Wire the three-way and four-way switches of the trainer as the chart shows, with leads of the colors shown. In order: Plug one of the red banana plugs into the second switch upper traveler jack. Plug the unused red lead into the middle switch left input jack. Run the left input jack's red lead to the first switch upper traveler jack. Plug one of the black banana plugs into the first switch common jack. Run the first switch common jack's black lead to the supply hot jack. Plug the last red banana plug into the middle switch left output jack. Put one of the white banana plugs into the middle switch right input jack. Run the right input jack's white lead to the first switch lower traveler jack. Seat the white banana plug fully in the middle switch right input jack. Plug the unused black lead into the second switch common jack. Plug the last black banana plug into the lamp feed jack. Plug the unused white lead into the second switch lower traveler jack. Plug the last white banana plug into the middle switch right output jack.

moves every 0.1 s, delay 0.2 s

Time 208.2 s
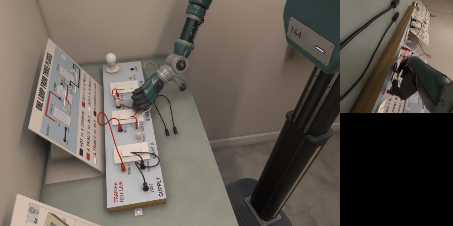C546 R468683440413549505493498400010t518529607i518565608m506544574r490540566l479539559e538592503

R501490499
R496483498
R488480495
R481481493500500500500
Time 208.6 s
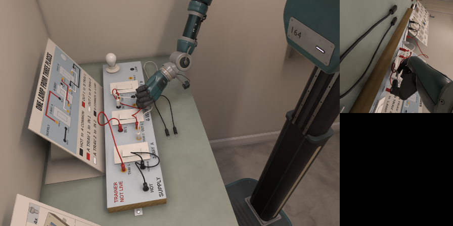C546 R469679440413549505493498400010t517529606i517565608m506544574r490540566l479539559e538588505

R475489491
R475497492
R484501494
R495500497
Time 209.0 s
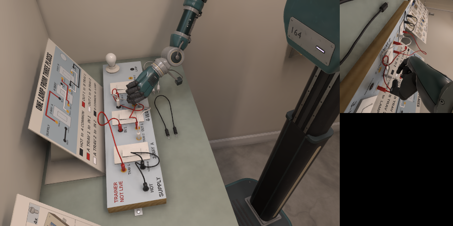C546 R459674438413549505493498400010t517529606i518564608m506544574r490540566l479539559e536588504

hold
hold
hold
hold
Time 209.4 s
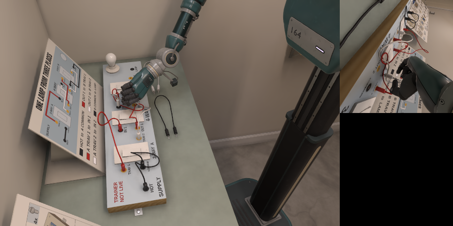C546 R458675437413549505493498400010t517529606i518564608m506544574r490540566l479539559e536589503

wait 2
R498501496500508502500e499508496
R495504494500516504500
R494505493501519505500
R495506494501518505500
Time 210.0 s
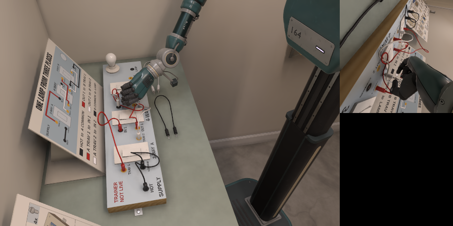C546 R457675437413548512485497401010t517529606i518564608m506544574r490540566l479539559e536593501

R493508498501512503500
R491510502
R490508504
R494505502
